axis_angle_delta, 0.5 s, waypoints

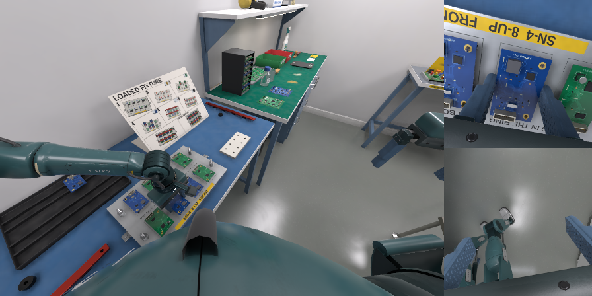R 266 -446 269, 0 0 -100, -39 -92 1, 110. L 353 129 33, 1 0 -100, -77 64 -1, 51. Base. Camera 110 -8 535, 70 -7 -72, -10 -99 0

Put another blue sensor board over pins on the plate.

right position: -0.1 0.0 0.1; rotation: 0.62 -0.78 0.03 0.7
left position: 0.0 0.0 -0.2; rotation: 0.71 0.47 0.53 0.8; gripper: 6.5
base: 0.0 0.0 0.0
